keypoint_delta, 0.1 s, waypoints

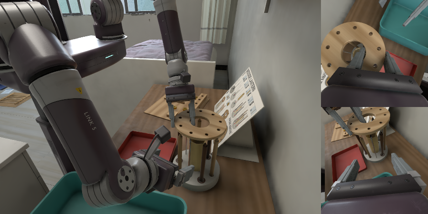R 15 372 333, 47 57 68, 82 1 -57, 94. L 59 357 485, 5 81 -58, -100 7 0, 55. Base. Camera 598, -2 52 86, 100 4 0

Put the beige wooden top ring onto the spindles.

R499500501504500499502500497 L501516501509499498490500498 B500500500
